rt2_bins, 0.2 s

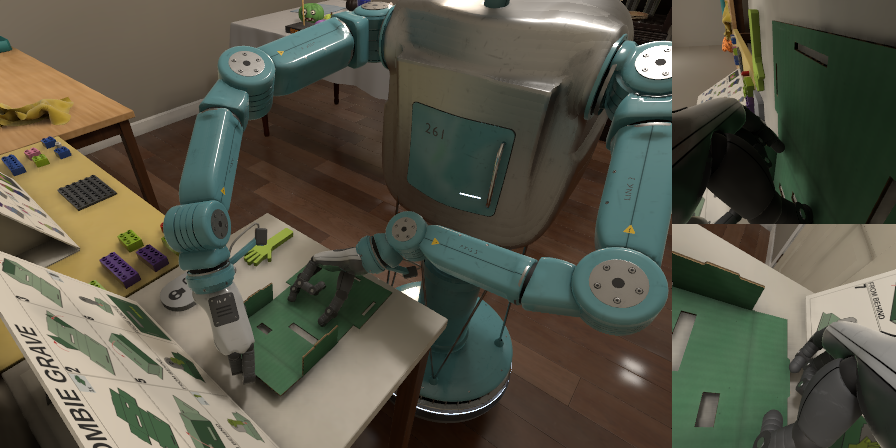R 626 -78 780, -7 -14 -99, 46 88 -16, 31, tips 16 17 107, 15 81 108, 6 44 74. L 483 -70 771, 75 -3 -66, 2 100 -2, 41, tips 9 -9 124, 12 -86 125, 6 -44 73. Base. Camera 805 279 1337, -59 -52 -62, -65 76 -1

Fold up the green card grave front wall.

0 124 127 135 129 127 143 213 128 128 128 128 127 128 128 128 128 128 128 128 128 128 128 142 128 128 128 128 128 128 128 128 128 128 128 128
